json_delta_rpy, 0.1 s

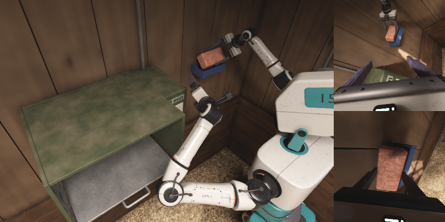R 750 -249 297, 69 16 -71, -72 0 -69, 90. L 488 120 345, 79 -56 -26, -53 -40 -75, 128. Camera -87 728 917, 62 -45 -65, -59 -81 0

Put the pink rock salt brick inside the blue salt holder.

{"right": {"position": {"x": 1.4, "y": -0.2, "z": -5.0}, "grip": 0.62}}
